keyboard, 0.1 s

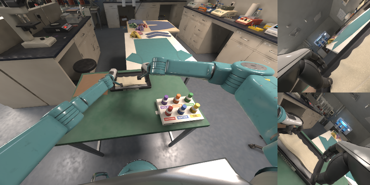R 41 398 471, -3 98 21, -22 -21 95, 50, tips 15 14 125, 21 79 125, 4 79 125. L -187 503 592, -3 86 51, 0 51 -86, 30, tips 15 -25 125, 21 -69 125, 5 -69 125. Base. Head -8 50. Camera 1336, 0 77 64, 100 0 0

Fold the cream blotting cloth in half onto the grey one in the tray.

R> x1 L> a1 s1 z2
